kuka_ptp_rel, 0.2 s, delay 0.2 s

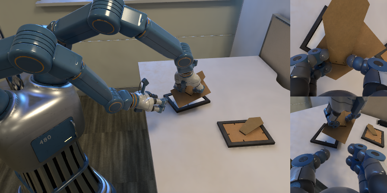R joints -33 73 7 96 149 35 -104, 422 346 126, 30 87 -39, 95 -29 8, 32, tips 0 -28 116, 15 27 117, -15 27 117. L joints -11 59 -65 89 24 32 145, 480 504 123, 2 41 -91, 99 12 7, 29, tips 0 26 107, 15 -26 109, -15 -25 108. Torso joints 155. Camera 844 -246 712, -50 61 -61, 77 63 -1

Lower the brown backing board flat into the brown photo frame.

R: PTP_REL {A1 -1.30, A2 7.35, A3 0.94, A4 -11.73, A5 -2.09, A6 -4.22, A7 2.52}
R: GRIP(32.1)
L: PTP_REL {A1 2.22, A2 -0.97, A3 0.29, A4 0.74, A5 0.51, A6 -2.31, A7 -1.23}
L: GRIP(25.3)
